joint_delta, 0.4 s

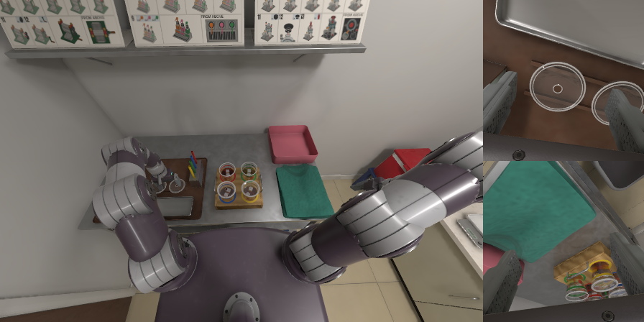R joints 66 23 23 99 23 50 -141, 262 -471 307, 19 31 -93, -85 53 1, 94. L joints 26 45 42 65 1 29 -21, 451 379 127, 0 -1 -100, -11 99 -1, 94. Torso joints 901. Base. Camera 15 -4 928, 59 -2 -81, -4 -100 0

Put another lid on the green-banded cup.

R500499500501500499500500 L590679410346492561422501 B500500500
